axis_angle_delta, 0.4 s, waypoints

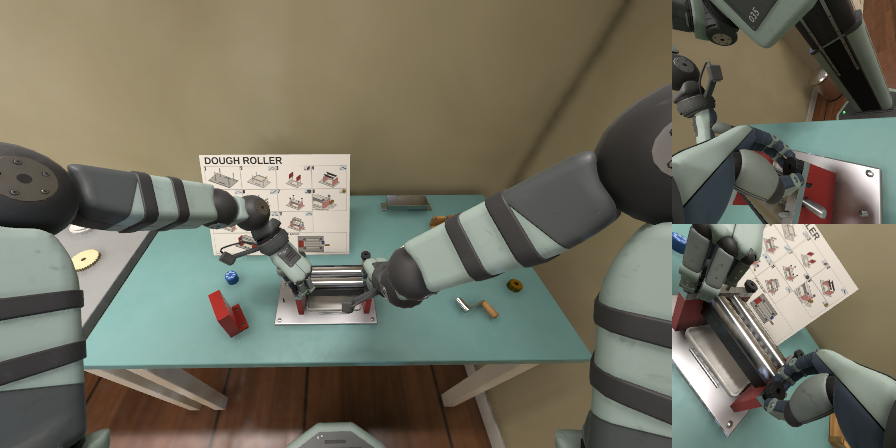R 422 -85 977, -1 0 -100, 99 10 -1, 17, tips 12 25 104, 20 55 106, 5 54 105, -8 35 47. L 426 82 976, 0 -2 -100, 57 82 -1, 16, tips 13 -25 104, 20 -55 105, 5 -54 104, -8 -35 48. Base. Camera 136 -1 1481, 70 -1 -72, -2 -100 0

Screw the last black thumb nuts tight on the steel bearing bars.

right position: 0.1 0.1 0.1; rotation: -0.01 0.00 -1.00 47.0; gripper: 0.1; thumb: 0.4 2.3 -0.9; index: -0.2 -1.2 -0.4; middle: 0.0 -0.9 -0.3; ring: 0.0 0.1 -0.1
left position: 0.0 0.0 0.0; rotation: 0.01 -0.01 -1.00 46.4; gripper: 0.2; thumb: 0.1 -2.0 -0.7; index: -0.2 1.3 -0.5; middle: -0.1 0.9 -0.4; ring: 0.0 -0.1 -0.1
base: 0.0 0.0 0.0
